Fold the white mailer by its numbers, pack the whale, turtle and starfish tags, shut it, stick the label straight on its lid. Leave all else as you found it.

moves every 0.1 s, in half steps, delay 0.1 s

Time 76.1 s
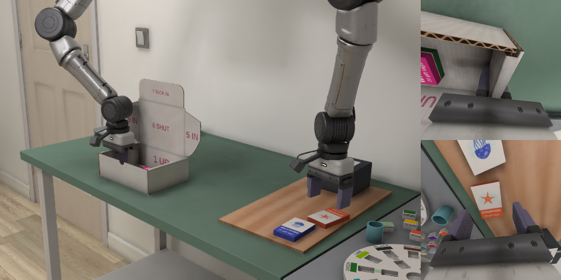C517 R570623534500600500438500578078e571497514 L428634625500600500426500567009e379530653

hold
hold
R502516500
R504532500
R504542500
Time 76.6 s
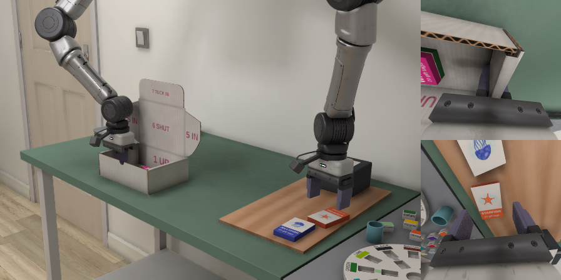C517 R570626534500600500438500578078e570501516 L428634625500600500426500567009e379530653

R506542498500500500472
R504534498
R502524500
R502512498
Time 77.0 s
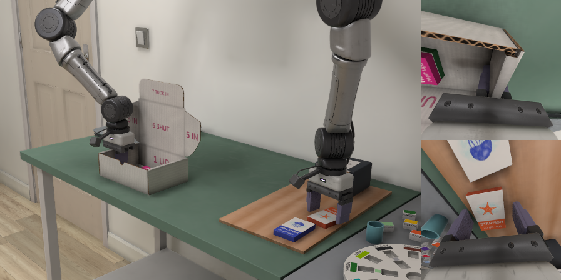C517 R571634534500600500438500578078e569508519 L428634625500600500426500567009e379530653

hold
hold
hold
hold
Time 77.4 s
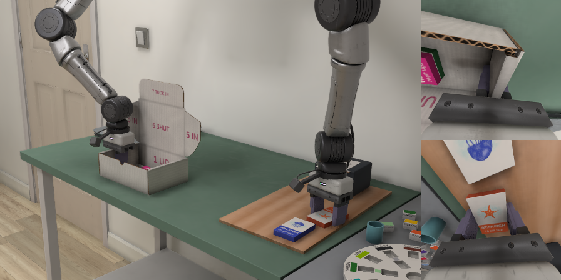C517 R571635534500600500438500578054e569508519 L428634625500600500426500567009e379530653

hold
R502498498
hold
hold
R502498500
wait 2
R502476498
R500450500
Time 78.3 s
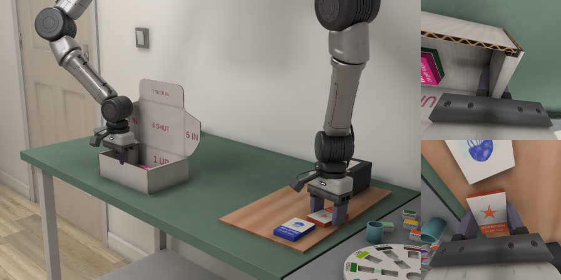C517 R570634534500600500438500578054e569506518 L428634625500600500426500567009e379530653

R494426502e520434472
R482416510502494500500
R452432522502478500500
R420462534500462500500
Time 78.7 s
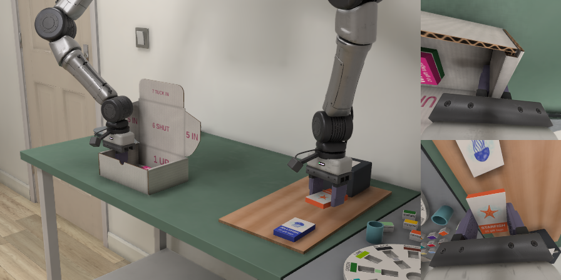C517 R568618535500600500435500576054e572493512 L428634625500600500426500567009e378530654

R402482542500454500500
R400488544500452500500
R400492544500452500500
R400492544500452500500
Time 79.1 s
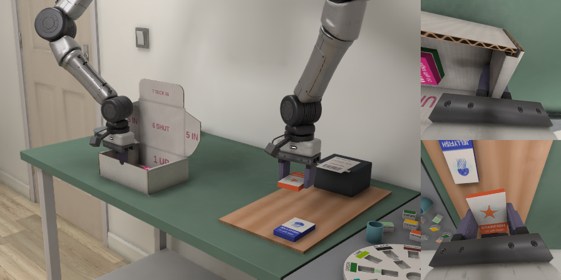C517 R546614544500600500413500549054e565497510 L428634625500600500426500567009e379530653

R402492544500452500500
R402492544500452500500
R402492544502452500500e460544510
R402492542500452502500
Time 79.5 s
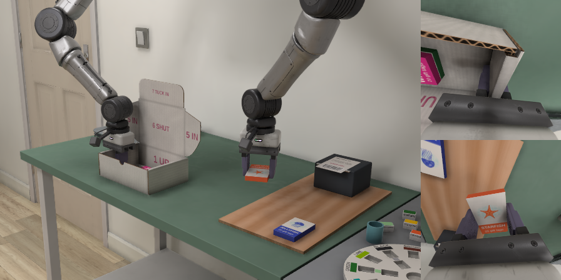C517 R525613554500600500401500515054e555506511 L428634625500600500426500567009e379530653

R402492542500454502500
R400492544500454500500
R402492546500452500500
R406492548500452500500
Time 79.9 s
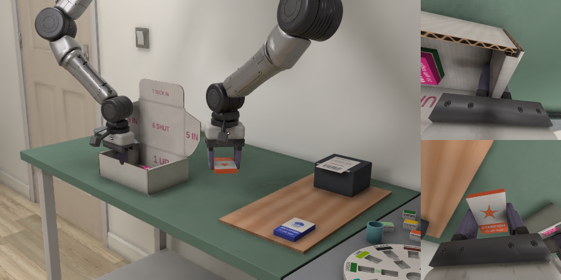C517 R503611563500600500402500479054e544517514 L428634625500600500426500567009e379530653

R410494554500454500500
R414498562500454500500
R418500570500452500500
R420498574500454500500e448560562
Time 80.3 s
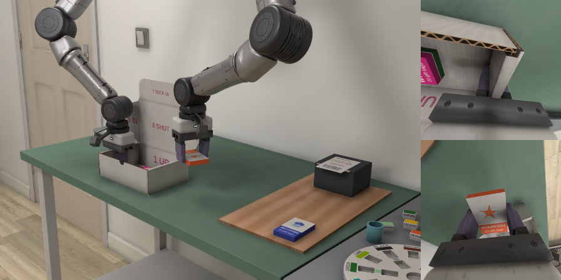C517 R483610576500600500416500446054e531529523 L428634625500600500426500567009e379530653

R420498574500462500500
R422500574500472502500
R422502572500486502500
R426510570500496500500
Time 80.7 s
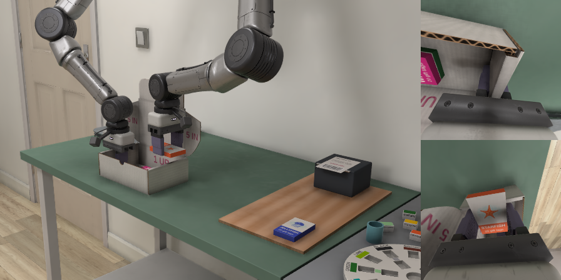C517 R465610592500600500432500426054e517539537 L428634625500600500426500567009e379530653

R442538554
R462566536
R486574516
R498564504
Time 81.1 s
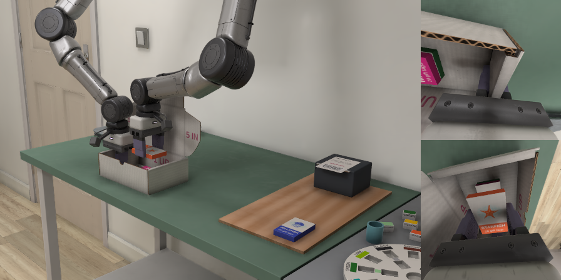C517 R454620602500600500433500426054e507544549 L428634625500600500426500567009e379530653

R504546498
R502528498500500500520
R502514498
hold
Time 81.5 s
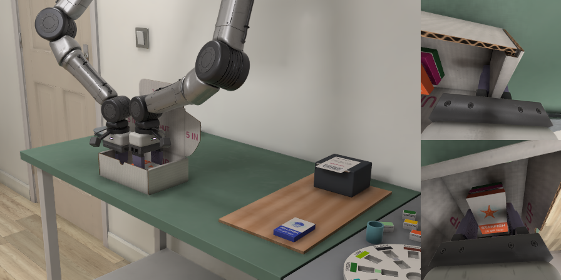C517 R454629602500600500433500426054e506545552 L428634625500600500426500567009e379530653

hold
hold
hold
hold
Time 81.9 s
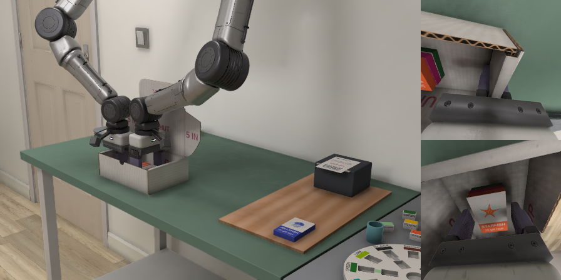C517 R454629602500600500433500426074e506545552 L428634625500600500426500567009e379530653

hold
hold
R502500500
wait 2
L502500500
hold
R500500502
hold
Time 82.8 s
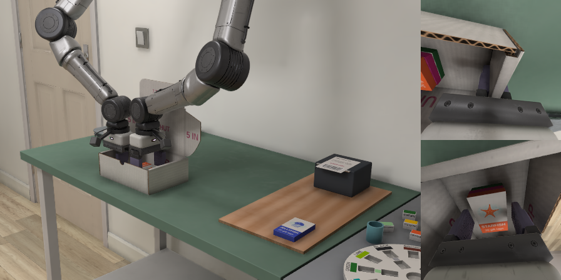C517 R454629602500600500433500426074e506545552 L429634625500600500426500568009e379530654

L500500500500500500531
R502490500
R500474500
R500456498 L500494500
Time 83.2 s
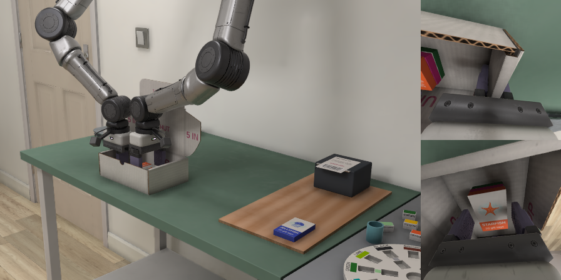C517 R454626603500600500433500426074e506545551 L429634625500600500426500568022e379530654

R502444496 L502486500
R506436494 L502466500
R512432490500500500466 L502448500
R518434482 L498434500
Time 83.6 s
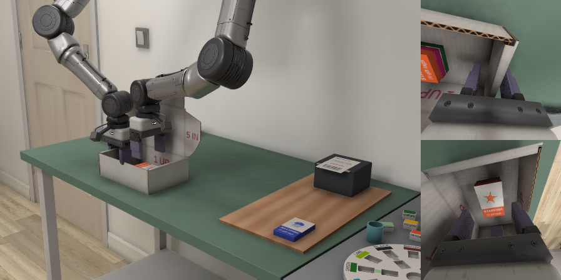C517 R455613601500600500433500426074e508542544 L429627626500600500426500568040e375527654

R524438476 L498428500
R530442472 L496424504500518500500e468470526
R534446468 L494424508502542500500e474478548
R538450468 L490424510502556500500
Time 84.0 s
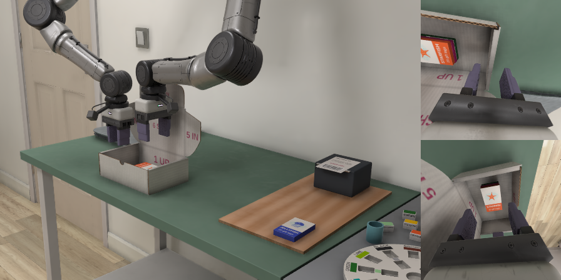C517 R461600596500600500433500426055e514538535 L428611626500600500437500577040e368520660

R538450466 L488426512500560500500
R538450464 L484426514500560500500
R538450466e542474464 L482428518500562500500
R542452470e544476470 L482428520500562500500
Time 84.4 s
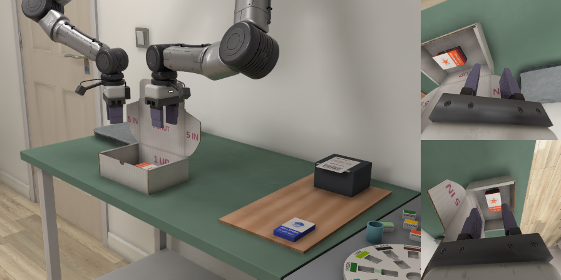C517 R470589588500600500433500426040e522532527 L425595629500600500476500597040e364515672

R548454476 L486430526500560500500
R554464492 L500440538500560500500
R560474510 L516452550500562500500
R560486526 L530472558502562500500
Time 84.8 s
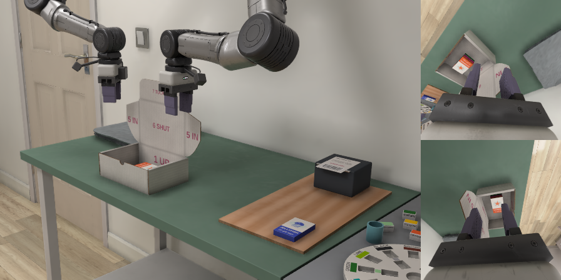C517 R481580586500600500433500426040e532528523 L424581637500600500521500598040e363511685

R554496532 L536490554502560500500
R542502530 L532500544500560500500
R532504524 L526502534500558500500
R516502516 L514502522500542500500
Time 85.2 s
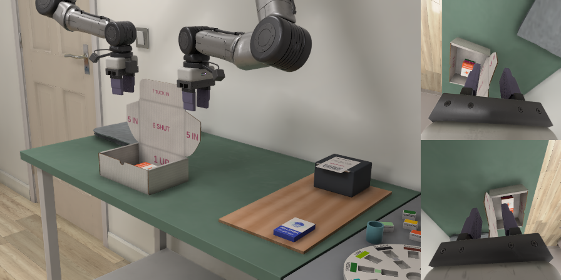C517 R491580593500600500433500426040e537530525 L431580647500600500561500579040e368514695

R506502506 L506502506
hold
hold
hold
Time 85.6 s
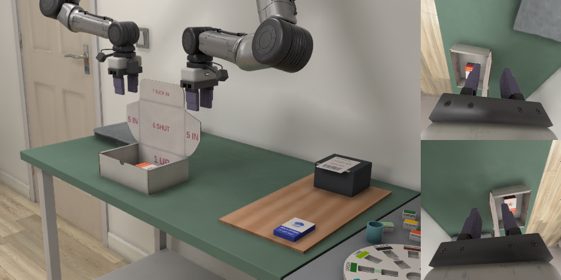C517 R491580593500600500433500426040e537530526 L432580648500600500567500574040e369515697

hold
hold
R498500500
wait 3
R500518500 L500518500
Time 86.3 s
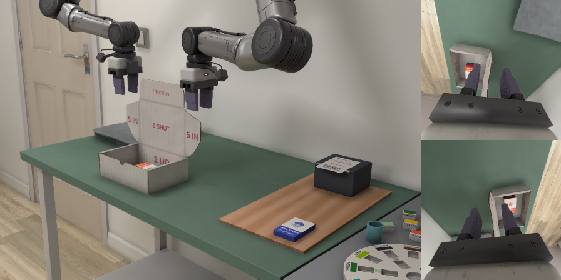C517 R491580593500600500433500426040e537530526 L432580648500600500567500574040e369515697

R500536500 L500536502
R500550500 L500550502
R500556500500500500460 L500556500500500500460e516518500
R500550500 L500550498
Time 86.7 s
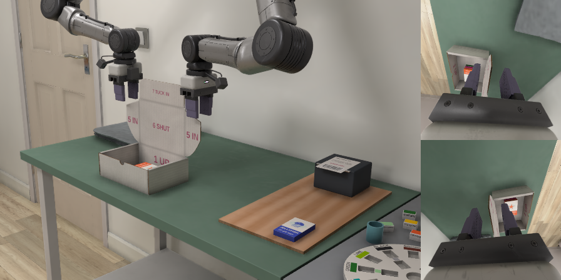C517 R491589593500600500433500426040e538531527 L432589648500600500567500574040e372517696

R502536500 L500536500
R500520500 L498520500
hold
R500500500
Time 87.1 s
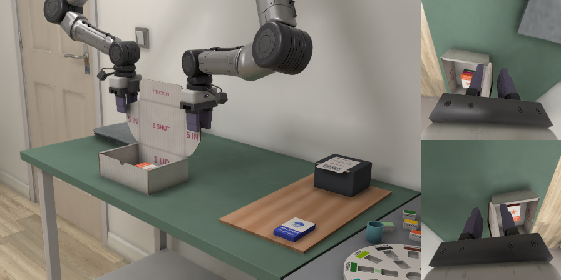C517 R491595593500600500433500426027e538532528 L432595648500600500567500574020e373519696

hold
hold
R498500498500504500500 L498500498500496500500
R490500490500526500500 L492500490500476500500
